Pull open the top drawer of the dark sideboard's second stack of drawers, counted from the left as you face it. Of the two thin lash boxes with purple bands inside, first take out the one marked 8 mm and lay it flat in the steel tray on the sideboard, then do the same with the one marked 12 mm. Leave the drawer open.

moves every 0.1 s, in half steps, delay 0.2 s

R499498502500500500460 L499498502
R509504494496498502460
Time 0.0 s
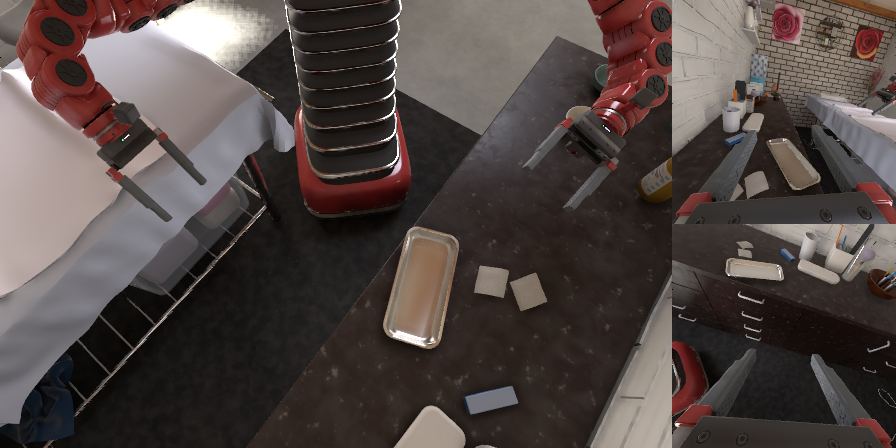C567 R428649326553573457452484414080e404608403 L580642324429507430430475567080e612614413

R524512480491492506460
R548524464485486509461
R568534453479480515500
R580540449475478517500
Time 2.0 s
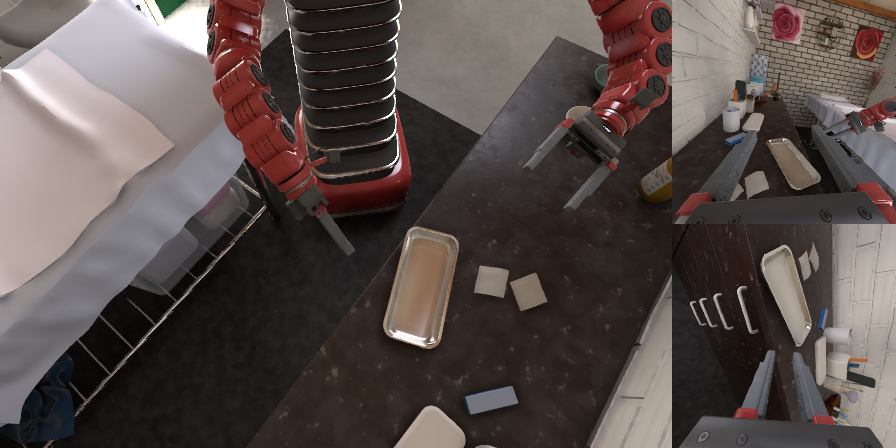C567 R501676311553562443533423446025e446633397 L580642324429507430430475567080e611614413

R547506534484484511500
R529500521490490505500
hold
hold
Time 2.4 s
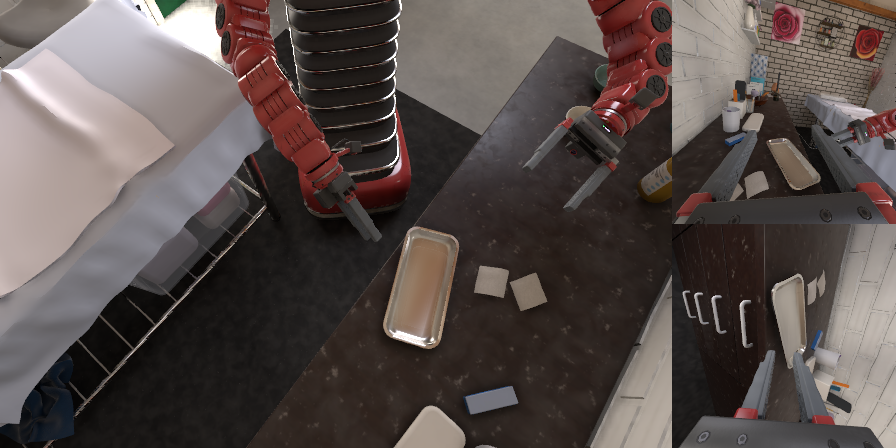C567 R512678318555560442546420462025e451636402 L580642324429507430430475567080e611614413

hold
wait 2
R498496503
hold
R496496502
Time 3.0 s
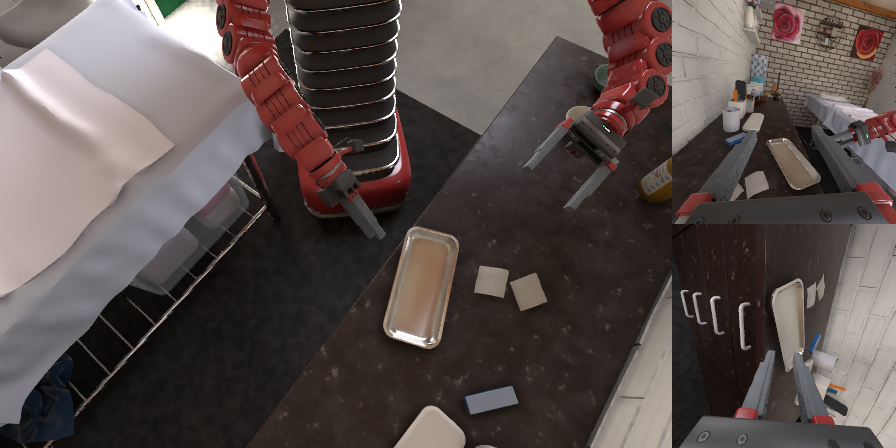C567 R513678318556559442547420463025e452636403 L580642324429507429430475567080e611614413

hold
hold
hold
hold
R499506502e501508498 L498504503e501508498
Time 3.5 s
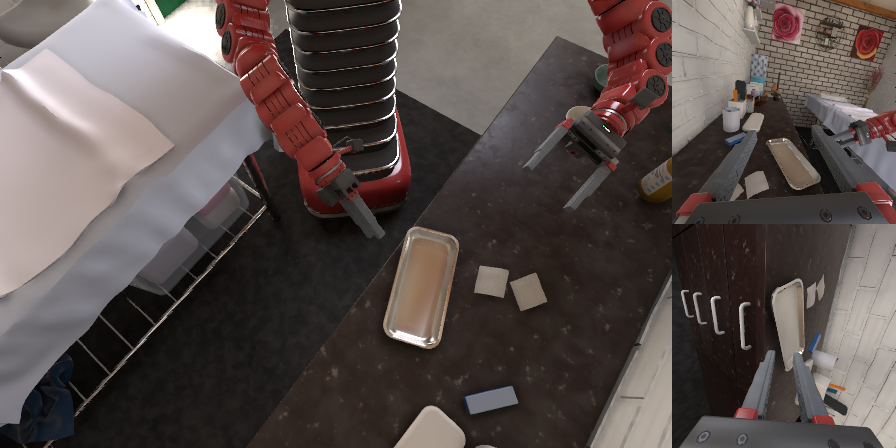C567 R513678319556559442547420463025e451636403 L580642324429507430430475567080e611614413

R499518502e501522498 L498518503e501522498
R499534502e501538498 L499534502e499540497
R499548502e503548499 L499548502e498552496
R499556502e503552499 L499556502e495560497
R499556502e503552499 L499556502e495560497
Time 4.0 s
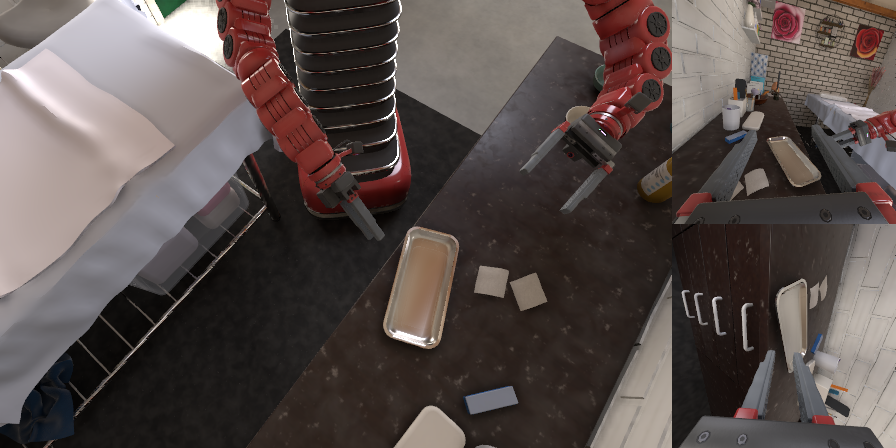C567 R513682319556559442547420463025e451640403 L580645324429507430430475567080e611618413

R499550502e501550498 L496548502e497554498
R499544502e501548498 L496542502e499548497
R499542502e501546498 L498542503e501546498
R499542502e501546498 L499542502e501546498
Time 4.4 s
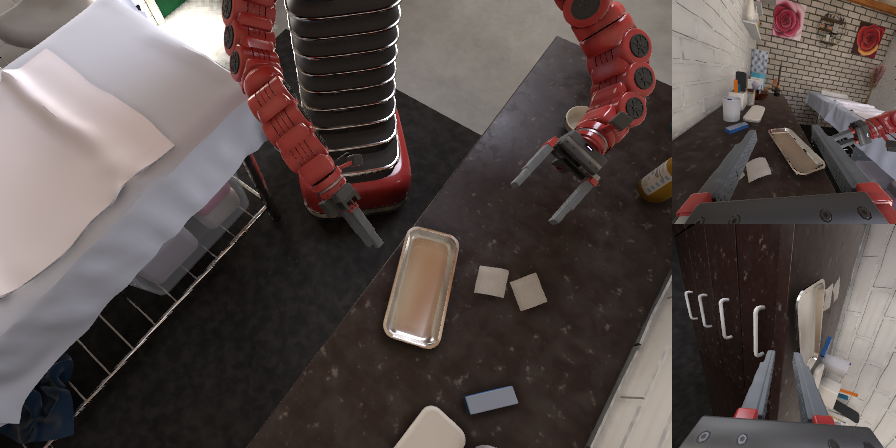C567 R513691319556559442547420463025e452650403 L580655324429507429430475567080e611629413

R499546502e501548498 L499544502e499548497
R499544502e501548498 L497544501e499548497
R499546502e501548498 L499546502e499550497
R499544502e501546498 L499544502e499548497
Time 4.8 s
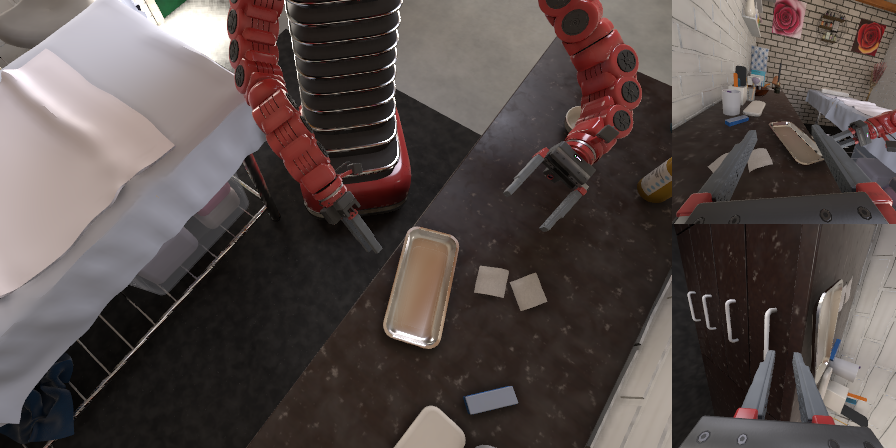C567 R513701319556559442547420463025e452658403 L580665324429507430430475567080e611637413

R499538502e499544497 L499536502e502542501
R499524502e499534497 L496522502e504528500
Re499518497 L498508503
hold
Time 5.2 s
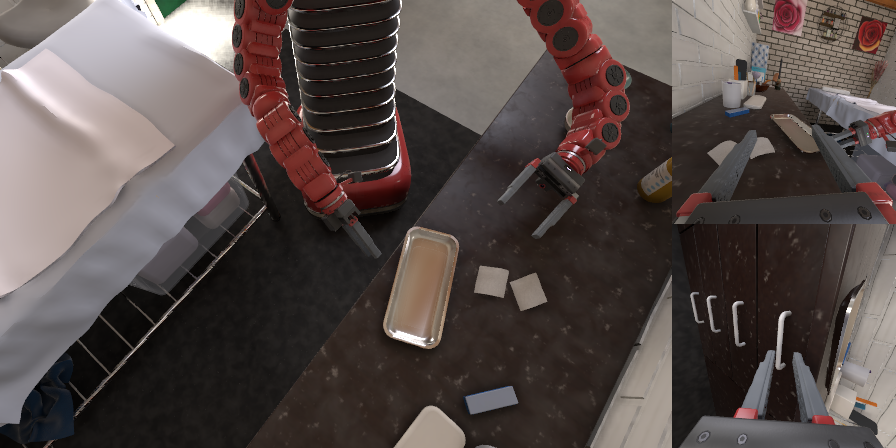C567 R513710319556559442547420463025e452667403 L580673324429507429430475567080e611646413

hold
hold
hold
hold
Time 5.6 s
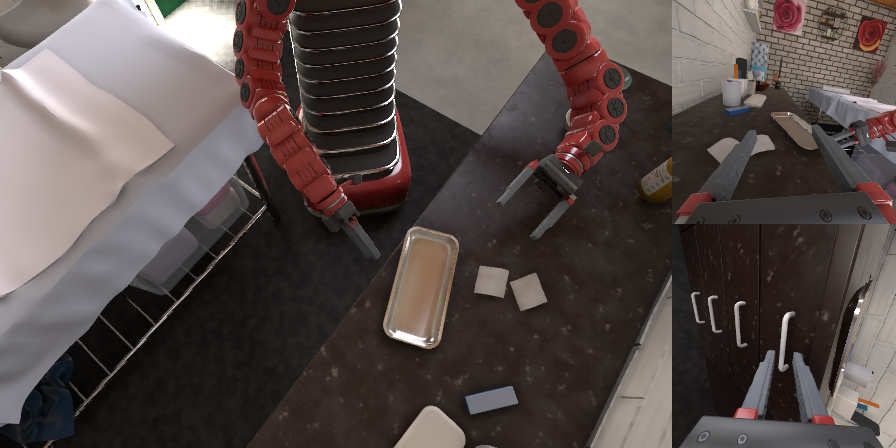C567 R513711319556559442547420463025e451669403 L580675324429507429430475567080e612647414

R510512488
R522526473
R531534465499498502500
R531536465
R530532471
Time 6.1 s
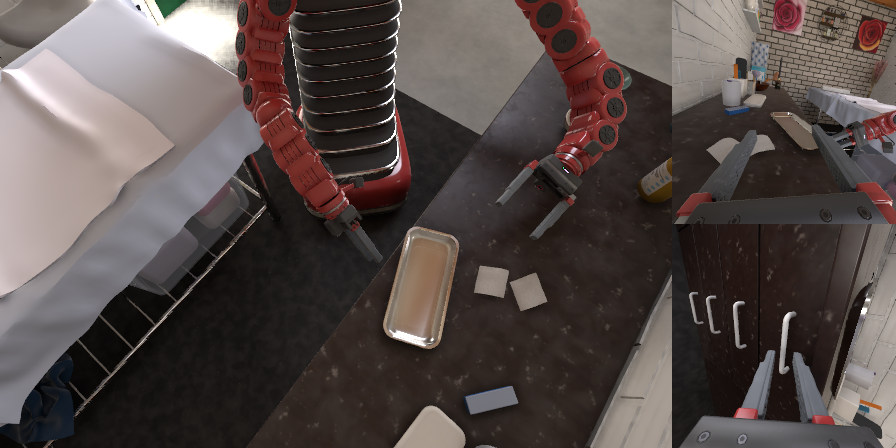C567 R515714316556559442546419463025e454670401 L580675324429507429430475567080e612647414

R525526475
R514514485
hold
hold
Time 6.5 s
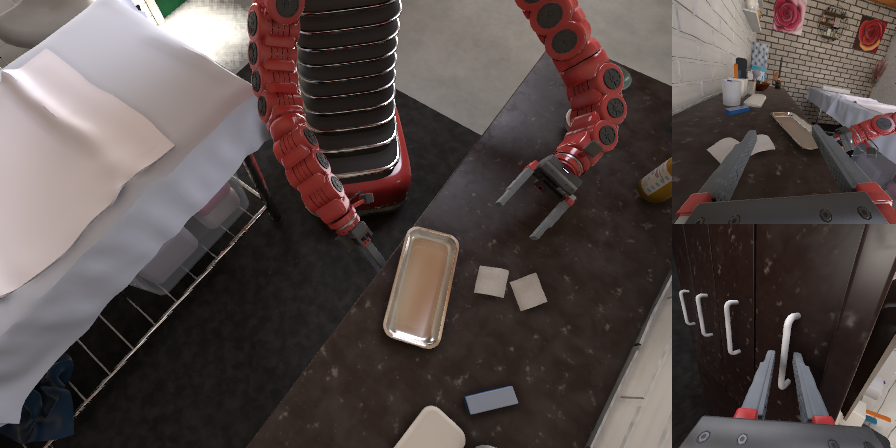C567 R520720310557559442547420464025e462671395 L580675324429507429430475567080e612647413

hold
R500498500
R500498500500500500474
hold
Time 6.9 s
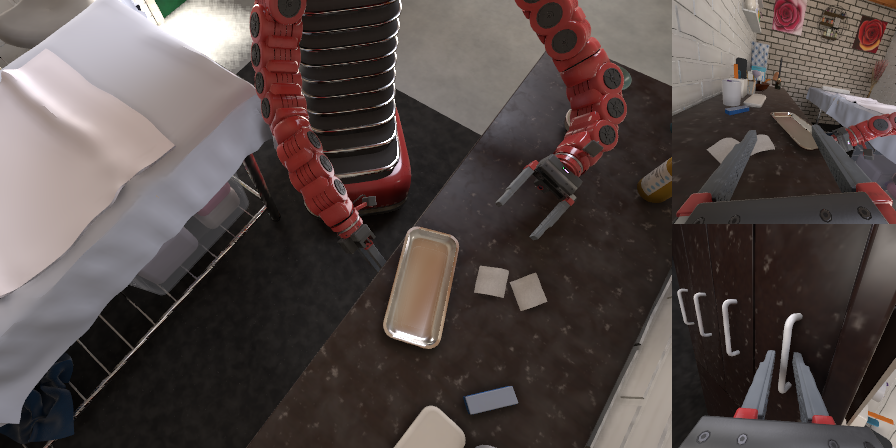C567 R521721310556559442548420464025e463671394 L580675324429507429430475567080e612647414

hold
hold
hold
hold
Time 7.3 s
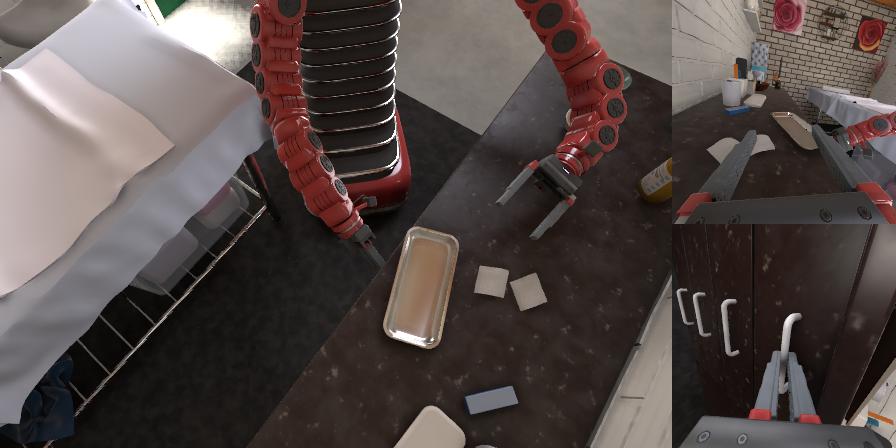C567 R521721309556559442548420464009e464671394 L580675324429507430430475567080e612647413

R484500514
R469500527502502501500
R448500541503502502500
R439500549505502503500
R426500557507502504500e437502548
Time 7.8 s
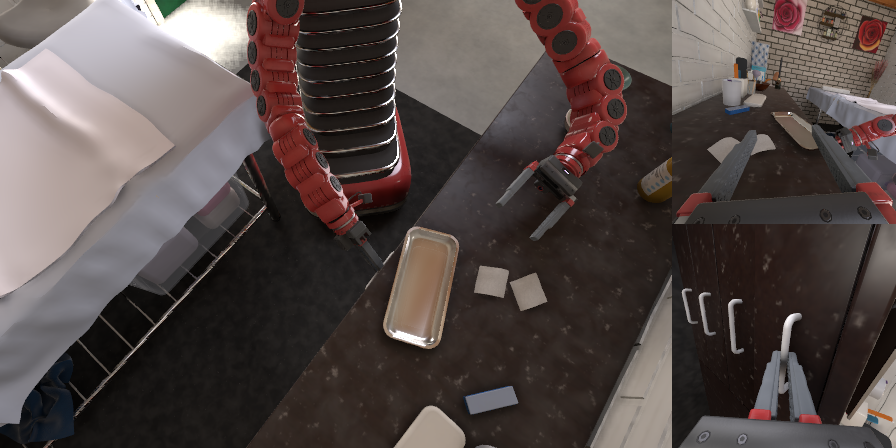C567 R518721312556559442548420464010e460671397 L580675324429507430430475567080e612647413

R419500565507502504500 L499496502
R415500567506502506500
R413502566506502506500
R413502566506502506500
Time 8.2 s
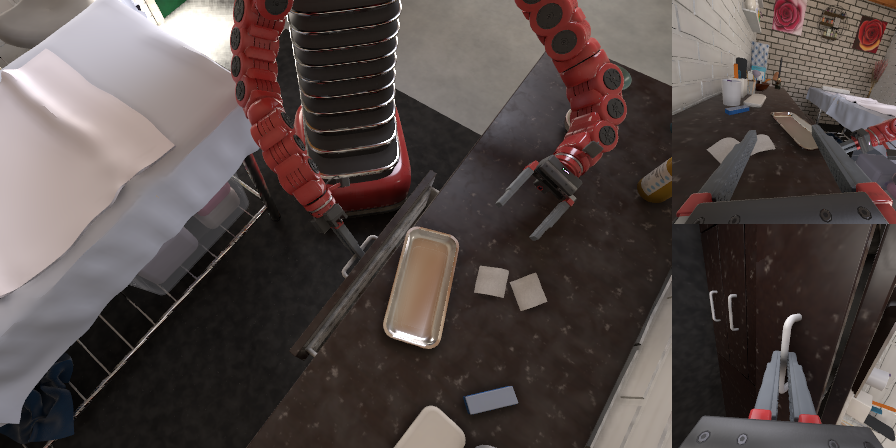C567 R505721322554562443550422462009e447672407 L580675324429507430430475567080e612647414

R413502566507502504500e440486557
R412502568508502505500e444482559
R412502568507502507500e448478560
R413504566506502506500
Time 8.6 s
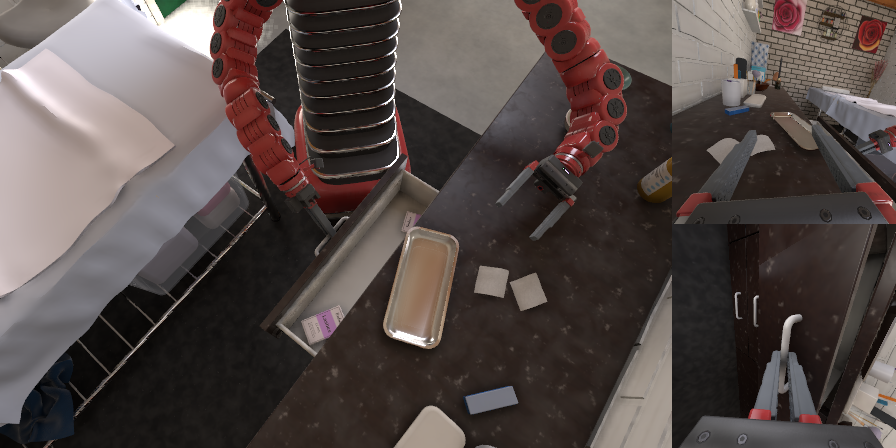C567 R489721335552565445552425460010e434669419 L580675324429507430430475567080e611647413

R417504564507502504500
R425504559507502504500
R436504549507502504500
R453504537
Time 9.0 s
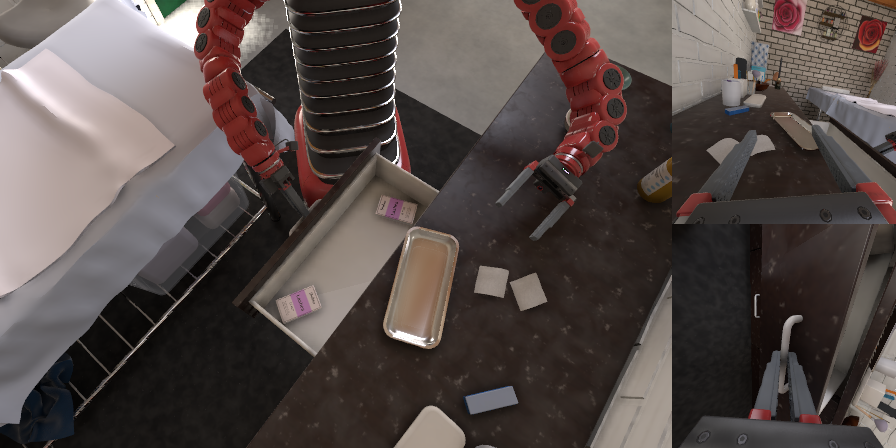C567 R473721348549569447555428458010e424664431 L580675324429507430430475567080e611647413

R467504526503502502500
R478504517503502502500
R485504512 L499498502
R490504508
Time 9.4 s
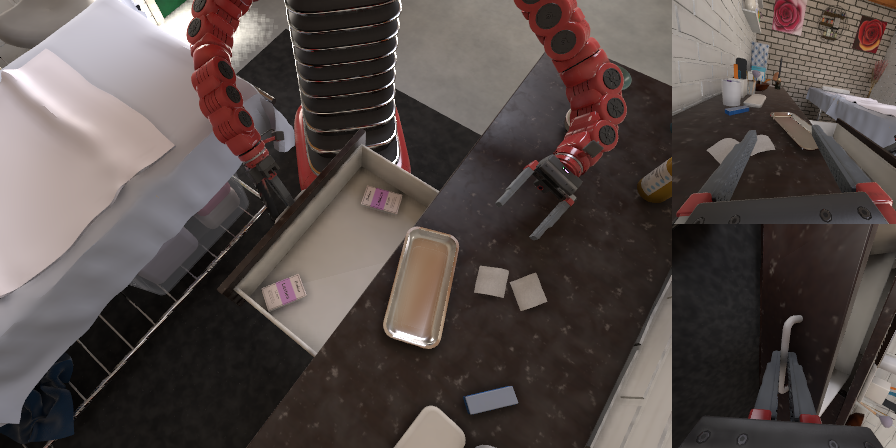C567 R463721356548571448556430457010e419661438 L580675324429507430430475567080e611648413

hold
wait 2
R499498502500500500500
hold
hold
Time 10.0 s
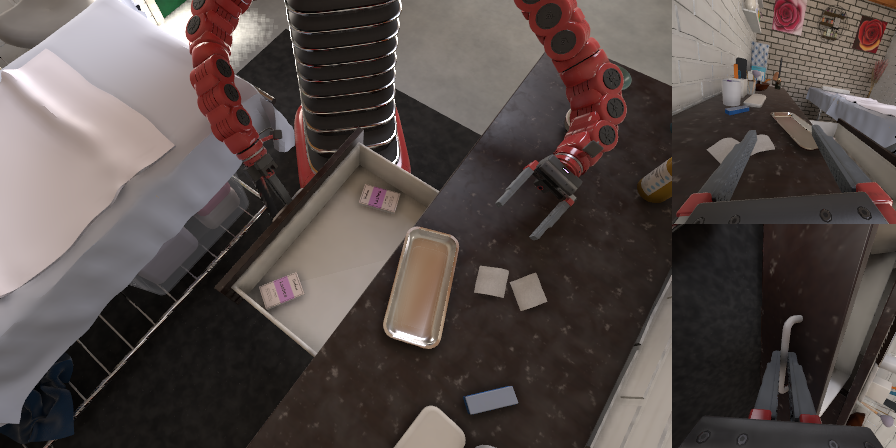C567 R462721356548571448557430456010e419660439 L580675324429507430430475567080e611648413

hold
R499498502500500500516
hold
hold
hold
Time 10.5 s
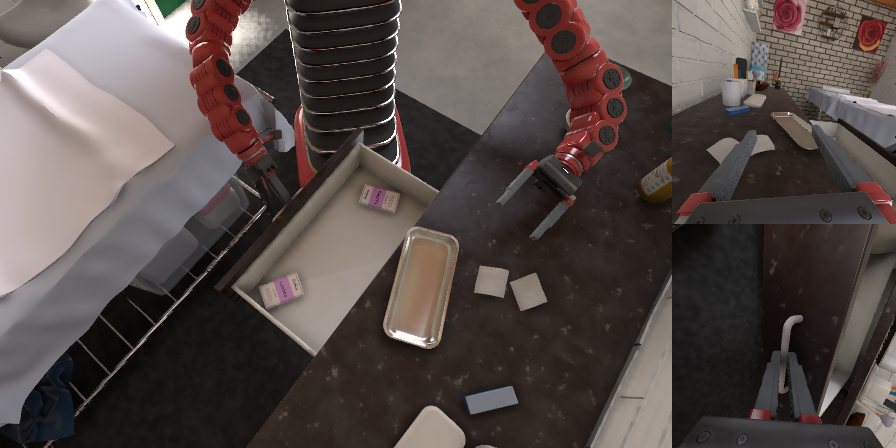C567 R462721357548571448557430457010e419660440 L580675324429507430430475567080e611648413

hold
hold
R495496504
R487488513502500501500e501500513
R480474520e504498524
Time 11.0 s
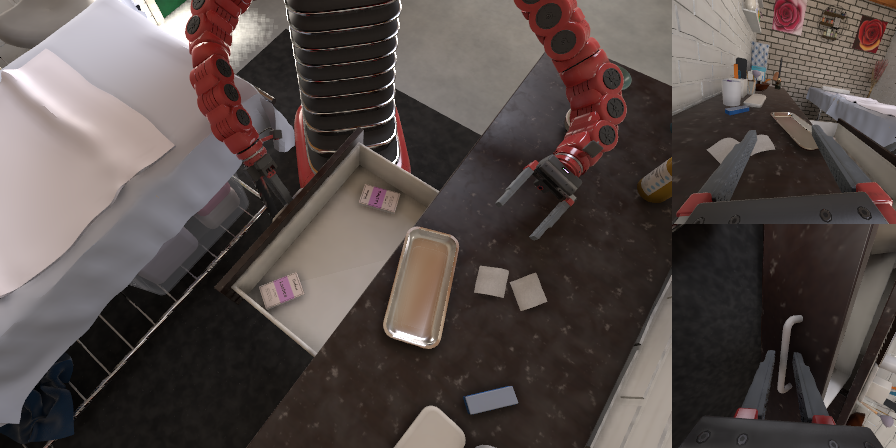C567 R462721357548571448557430456026e419660440 L580675324429507429430475567080e611647413

R479456522e506496528
R479448518e507496526
R485452512501500498500e511504516
R490462505e512508507
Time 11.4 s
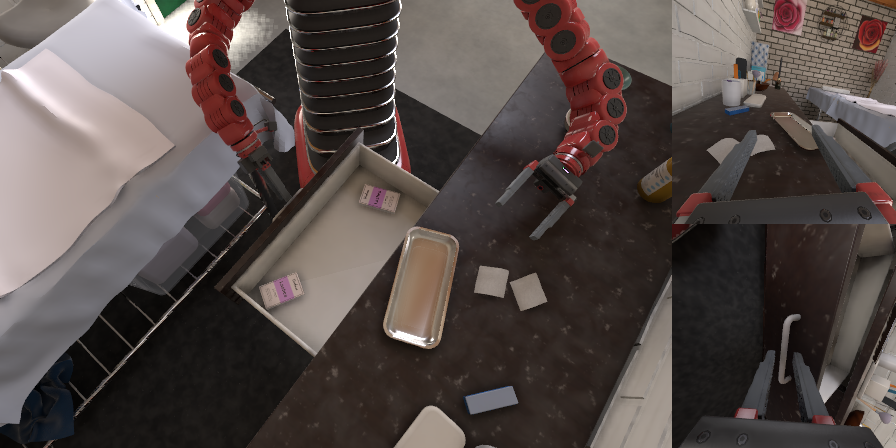C567 R458716360547572449557431455026e419659444 L580675324429507430430475567080e611648413

hold
hold
R500496500
R500496500
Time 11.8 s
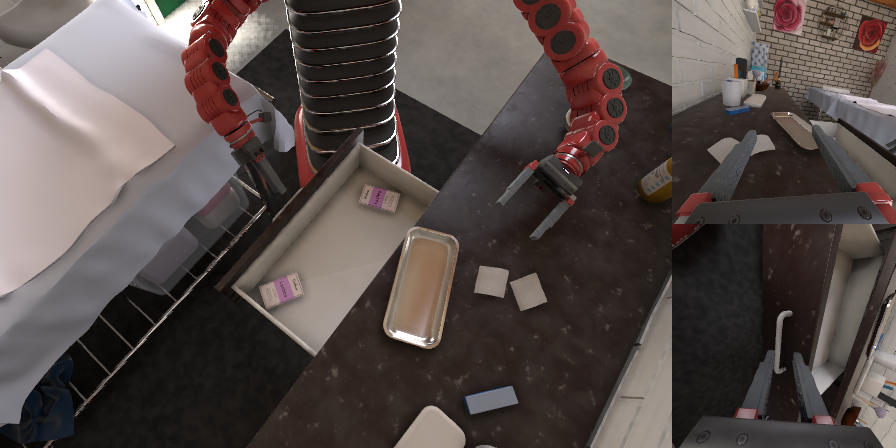C567 R457710361547572449557431455026e421659446 L580675324429507429430475567080e611648413

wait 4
R502498501
hold
hold
hold
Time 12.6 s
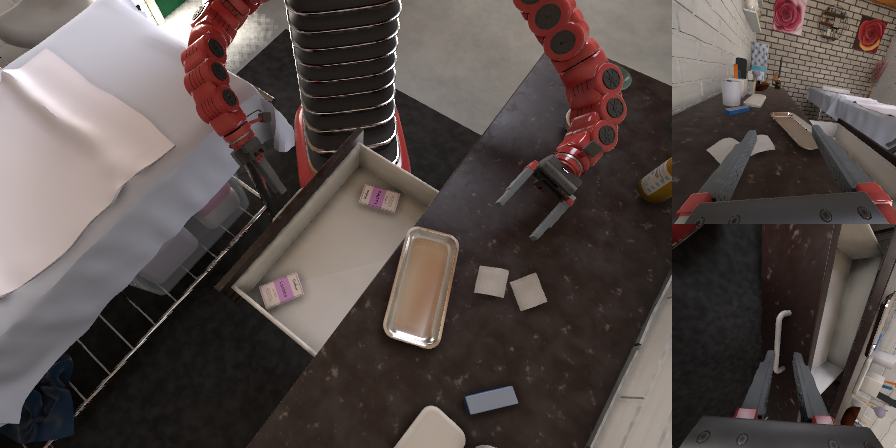C567 R457710361547572449557431455026e421660446 L580675324429507430430475567080e611648413

R496474502503504495540
R497448505508510491540
R501424503515516484540e486474489
R512416500522520481540e487476473
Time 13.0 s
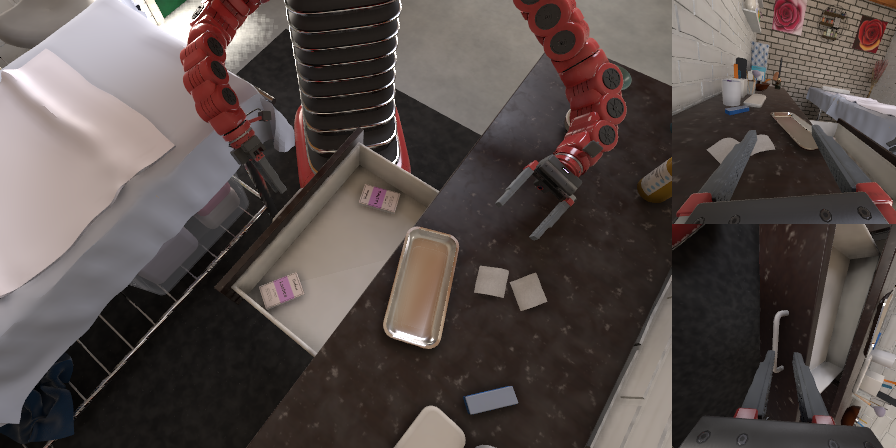C567 R457708361548572449556431455026e421659446 L580675324429507430430475567080e611648413

R524420492526522478533e487480456
R536434487530524479500e491484443
R551452483530524479500
R562466477532524480500
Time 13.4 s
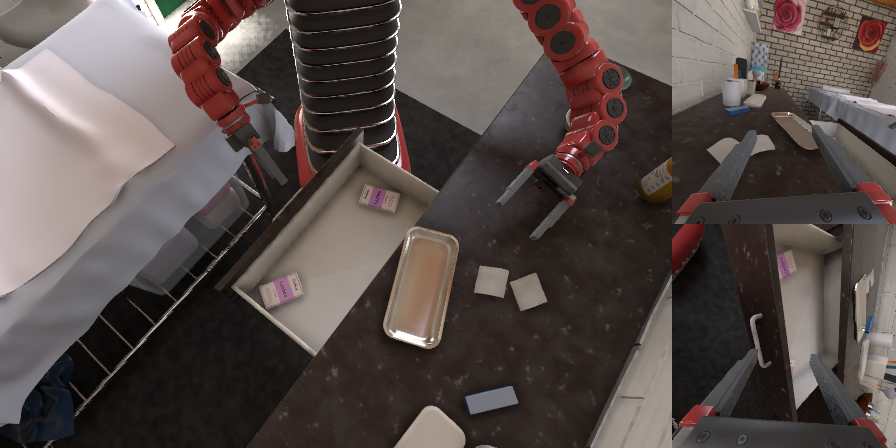C567 R460693361549573452539433438080e418654442 L580675324429507429430475567080e611648413

R570488478532524483500
R578500478531524484500
R582514483530526486500e543512432
R584524487531526489500e551518438
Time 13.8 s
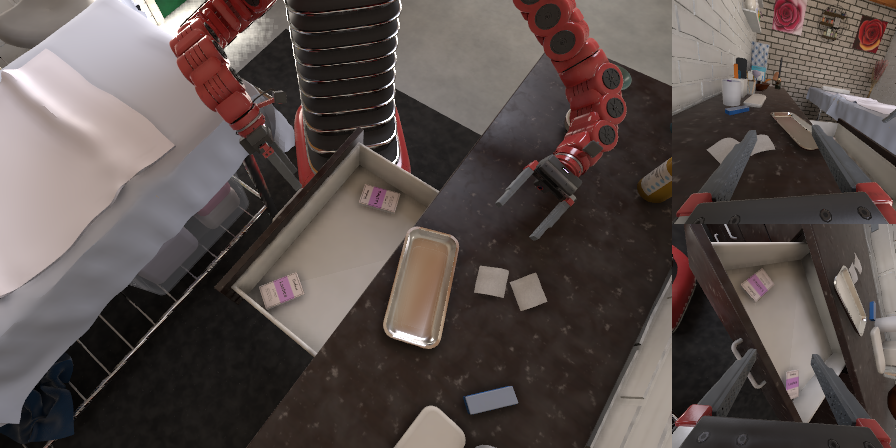C567 R472688356551576460520444420080e419652429 L580675324429507429430475567080e611648413

R587536493532526490500e558522445
R587544501531526491500e560522453
R585554511532528494500e564526467
R582560521531528496500e566530478
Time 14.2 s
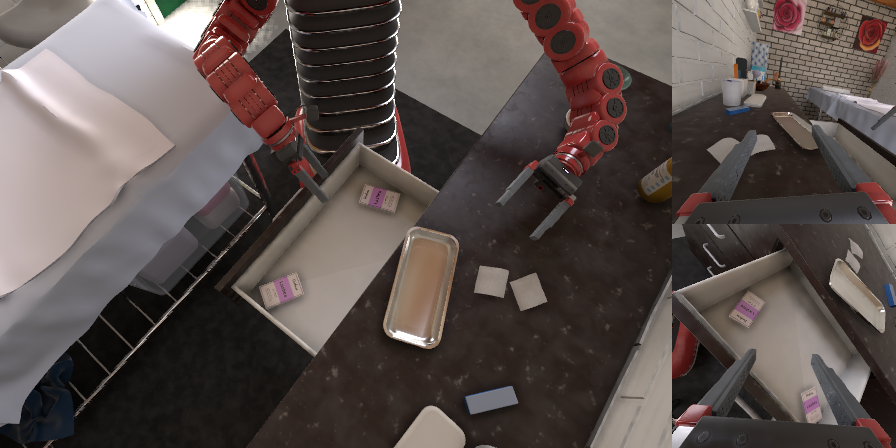C567 R488694354551580468502461408080e428655417 L580675324429507429430475567080e611648413

R579568533533528497500e566534489
R572572543530528498500e564536503
R562570551529526499500e558536513
R550562553524524499500
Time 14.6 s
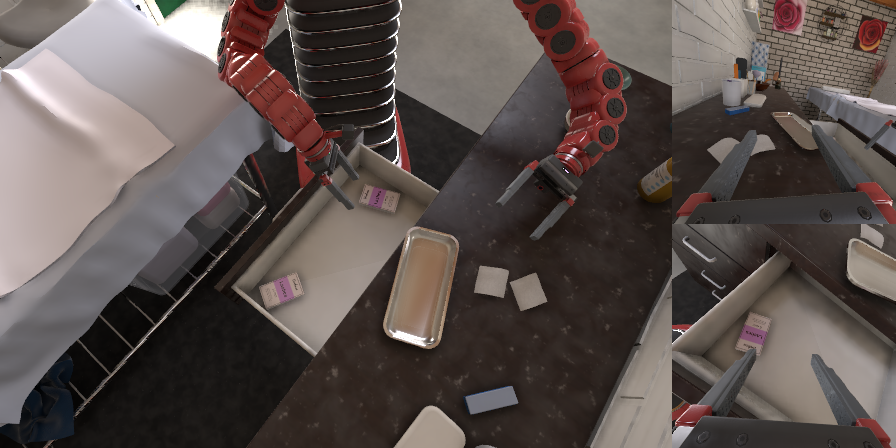C567 R504706357549584476484482403080e440660412 L580675324429507429430475567080e611648413

R534546543517518499500
R523532531512512500500
R513518520507506500500
R506510513504504500500
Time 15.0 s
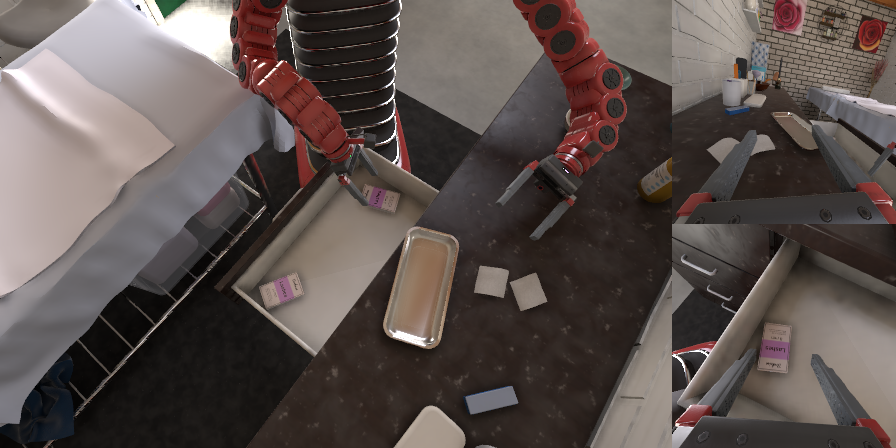C567 R513717366546587482470496405080e450666415 L580675324429507429430475567080e611648413

R500504507
hold
hold
hold
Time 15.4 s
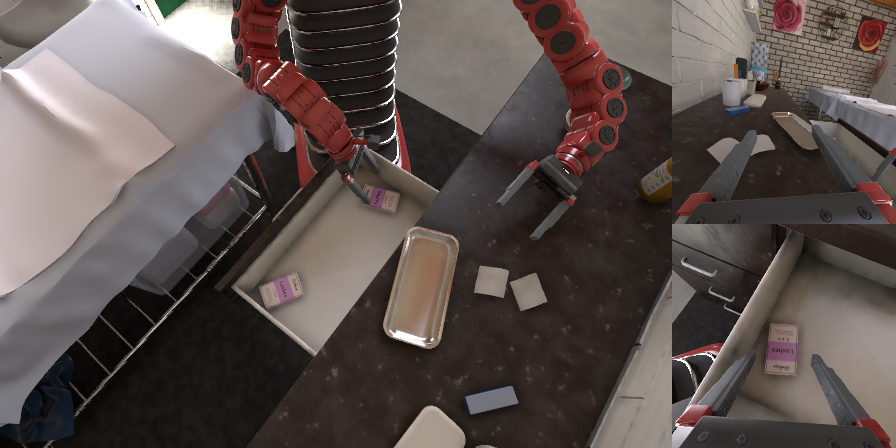C567 R515719368545588483468499405080e451668416 L580675324429507430430475567080e611648413

R508518503
R516538501501500498500
R523550498
R522550495
R519544496
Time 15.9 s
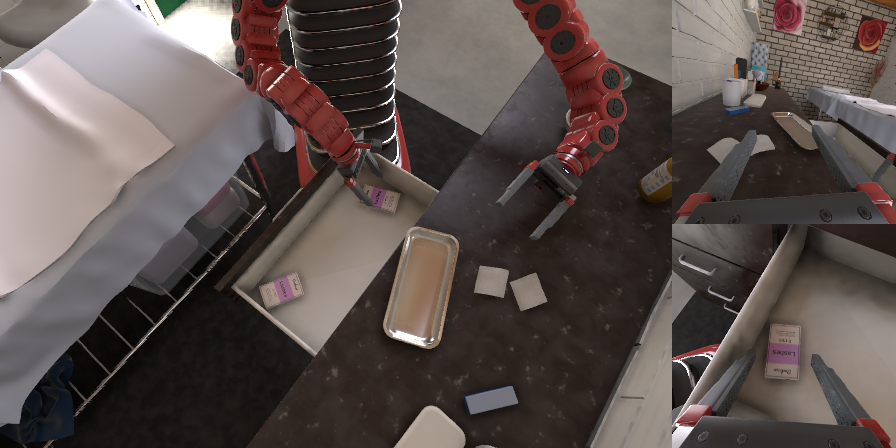C567 R516722368546587484468499405080e452669416 L580675324429507429430475567080e611648413

R517536496
R508524498
hold
hold
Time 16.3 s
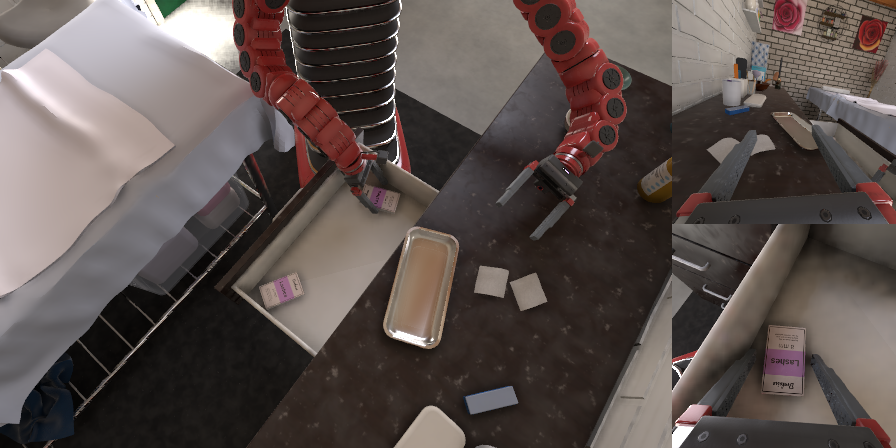C567 R520732367546588485468500405080e455672415 L580675324429507429430475567080e611648413

hold
R499498502500500500460
R500498500500500500460
R500498500500500500460
R499498502500500500460
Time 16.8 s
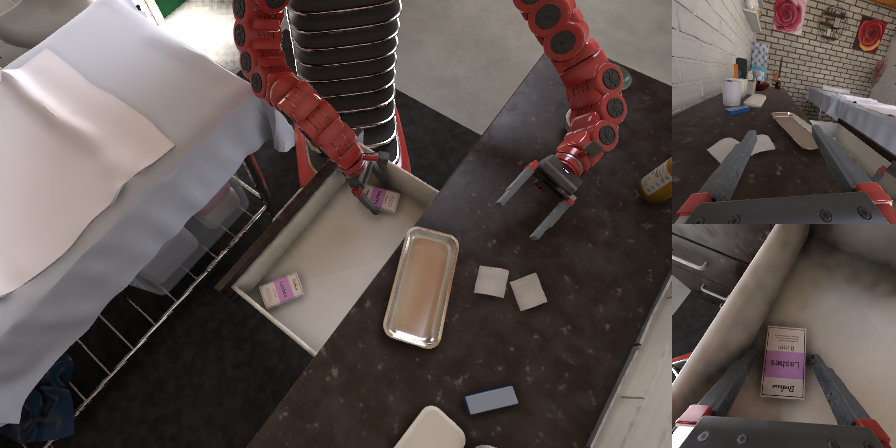C567 R521733367546587484468500405076e456672415 L580675324429507429430475567080e611648413

R499498502500500500490
R499498502498500499490
R499498502498500499490e505504503
R499498502e505504503
Re504504500
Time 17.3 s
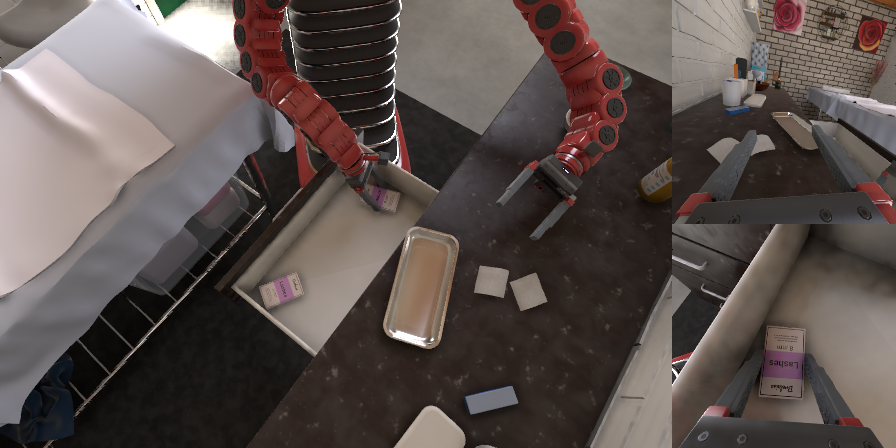C567 R521733367546587484468499405059e456672415 L580675324429507430430475567080e611648413

hold
hold
hold
hold
